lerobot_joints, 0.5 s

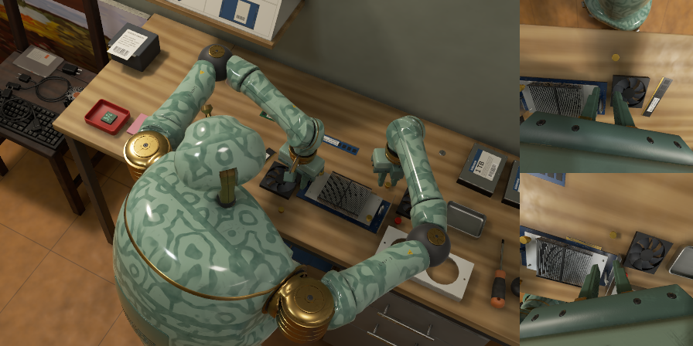R joints 97 18 -83 73 121 -114 43, 598 -95 95, -1 0 -100, 75 -66 -1, 24. L joints 107 26 -97 117 122 -100 -50, 424 66 95, 0 0 -100, -15 99 0, 24. Torso joints 219. Base. Camera -265 -467 1419, 40 39 -83, 73 -69 2
{"right_j1.pos": 97.2, "right_j2.pos": 18.4, "right_j3.pos": -82.7, "right_j4.pos": 73.4, "right_j5.pos": 120.8, "right_j6.pos": -114.2, "right_j7.pos": 43.3, "right_grip.pos": 22, "left_j1.pos": 107.5, "left_j2.pos": 25.9, "left_j3.pos": -97.4, "left_j4.pos": 116.6, "left_j5.pos": 121.6, "left_j6.pos": -100.5, "left_j7.pos": -49.8, "left_grip.pos": 22, "t1.pos": 218.7, "forward.pos": 0.0, "left.pos": 0.0, "turn_left.pos": 0.0}

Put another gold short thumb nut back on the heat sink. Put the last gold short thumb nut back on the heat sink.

{"right_j1.pos": 89.0, "right_j2.pos": 7.2, "right_j3.pos": -72.0, "right_j4.pos": 52.0, "right_j5.pos": 106.1, "right_j6.pos": -114.1, "right_j7.pos": -30.4, "right_grip.pos": 22, "left_j1.pos": 111.3, "left_j2.pos": 22.8, "left_j3.pos": -110.4, "left_j4.pos": 126.4, "left_j5.pos": 110.5, "left_j6.pos": -85.3, "left_j7.pos": 16.5, "left_grip.pos": 22, "t1.pos": 218.7, "forward.pos": 0.0, "left.pos": 0.0, "turn_left.pos": 0.0}
